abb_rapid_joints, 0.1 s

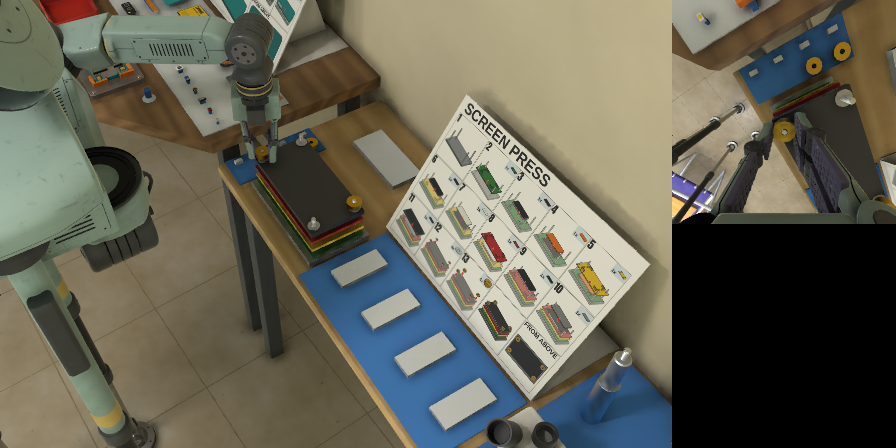R joints -91 101 73 129 71 96 -104, 544 144 107, 0 0 -100, 89 -45 0, 25. Torso joints 530. Camera 154 -799 1099, 32 55 -77, 86 -51 -1
MoveAbsJ [-91.0,100.8,72.7,129.2,70.6,96.2,-104.0], vmax, fine, tool0;
g_MoveTo 25.0;
Set_torso [530.0];

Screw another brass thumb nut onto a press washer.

MoveAbsJ [-90.6,99.0,72.3,129.2,71.7,97.7,-75.3], vmax, fine, tool0;
g_MoveTo 14.5;
